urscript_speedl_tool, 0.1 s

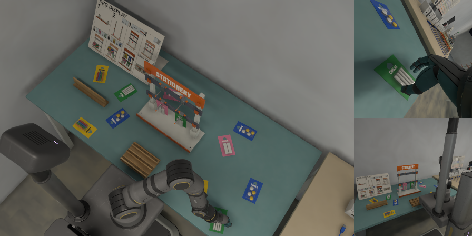R 252 1662 280, -2 100 -8, 97 0 -23, 48, tips 12 9 105, 20 70 105, 5 69 105. Base. Camera 2453, 3 90 43, 100 -4 0

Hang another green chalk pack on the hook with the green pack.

speedl(in_tool([0.001, -0.001, 0.014, 0.00, 0.00, 0.00]), a=5)
rq_move(137)
set_thumb([0.000, 0.010, 0.000])
set_index([0.000, -0.012, 0.000])
set_middle([0.000, -0.010, 0.000])
set_base([0.000, 0.000, 0.00])
